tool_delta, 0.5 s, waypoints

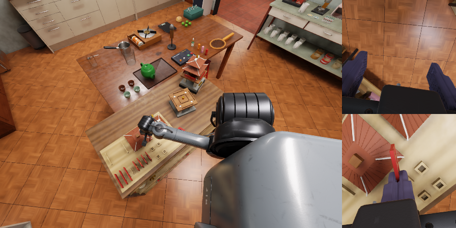R -136 827 329, -5 99 14, 100 5 3, 4. L -244 744 -510, 0 100 0, 18 0 98, 94. Base. Head -80 60. Camera 1772, 0 87 50, 100 0 0

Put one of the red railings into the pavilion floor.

R668599505508513562496 L500500500 B500500500 E501500
